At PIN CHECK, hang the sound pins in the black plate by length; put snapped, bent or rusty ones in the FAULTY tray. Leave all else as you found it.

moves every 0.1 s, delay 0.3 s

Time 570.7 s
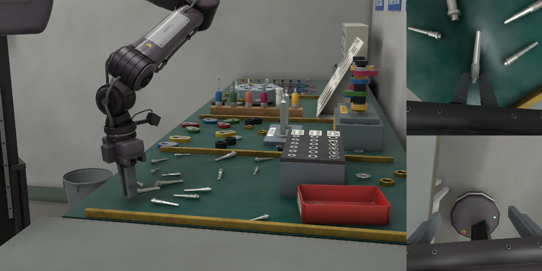C513 R381579450500600500401500487110e331541524 L463597523510599500559494420017e499496574

L532480511492485493500
L533481511491485493500
L533482512491485493500
L533483512490485493500
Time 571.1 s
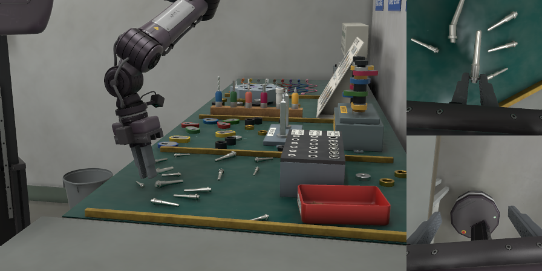C513 R381579451500600500401500487110e331541524 L477586527524597493576476439017e502488587

L533484511490486493500
L533484511490486494500
L534484511489486494500
L534485511488487494500
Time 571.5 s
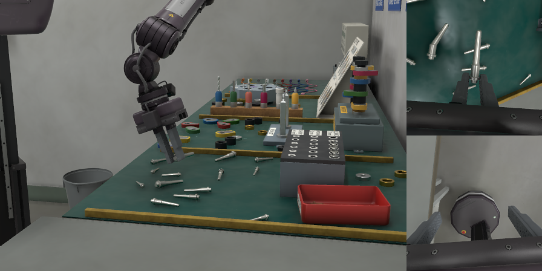C513 R381579451500600500401500487110e331541524 L490580532535593486584463460017e502482598

L534486512488487495500
L534486512487487495500
L534486511487488495500
L535487512487488495500
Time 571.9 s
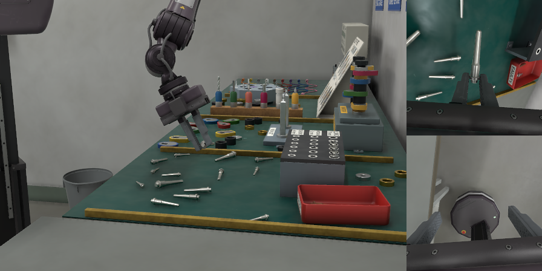C513 R381579451500600500401500487110e331541524 L506573536546586480586451485017e498472612

L535487512486488496500
L535487512486488496500
L535487512486489496500
L534488511485489496500e494496508
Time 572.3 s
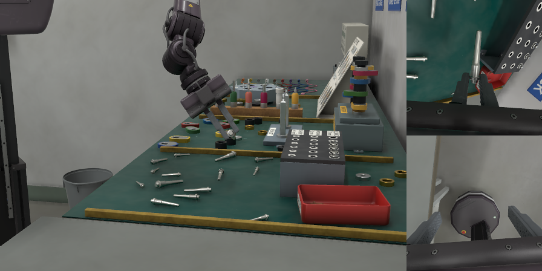C513 R381579451500600500401500487110e331541524 L522568542556578473583445512017e494464621

L535488512485489496500
L535488512484490496500
L534490512484490497500
L535490512484491497500
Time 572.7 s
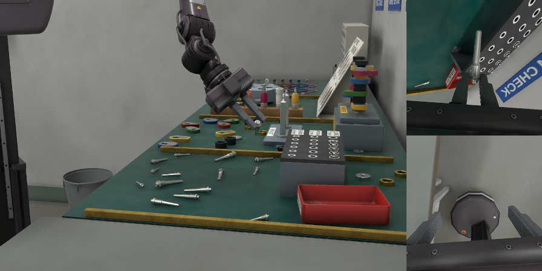C513 R381579451500600500401500487110e331541524 L540562547567567467574447542017e490459626

L535490512484492497500
L535491512484492497500
L535491512483492498500
L535492512483492498500
